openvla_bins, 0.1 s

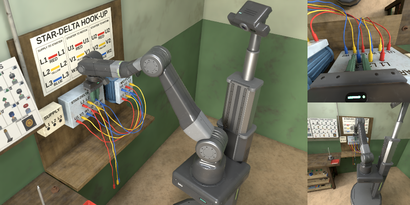R -302 -22 1547, -8 79 60, -55 47 -69, 19. Base. Camera 1903, 0 -82 -57

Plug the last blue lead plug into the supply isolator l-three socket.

130 125 125 128 128 128 43 128 128 128
